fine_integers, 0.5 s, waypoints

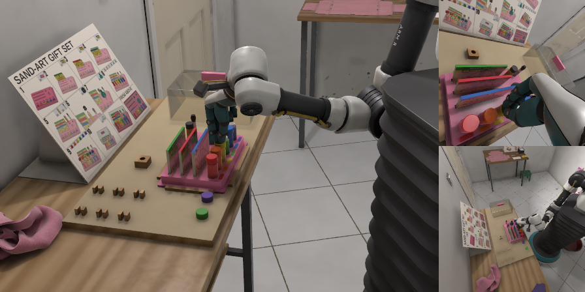R 402 -347 949, 1 -1 -100, 26 -97 1, 0, tips 15 39 125, 24 53 126, 6 52 125, -10 40 66, -21 39 60. Base. Camera 664 750 1541, -20 -85 -48, -97 26 -5
40156,-34681,94862,31050,4090,134,0,1503,3931,12477,2403,5256,12608,619,5193,12498,-1007,3999,6590,-2138,3880,6005,0,0,0

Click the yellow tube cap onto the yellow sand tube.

40126,-34649,95281,31137,4128,-45,1780,1475,2992,12428,2409,6398,12550,620,6248,12546,-949,4033,6566,-2138,3880,5904,-11,-8,1
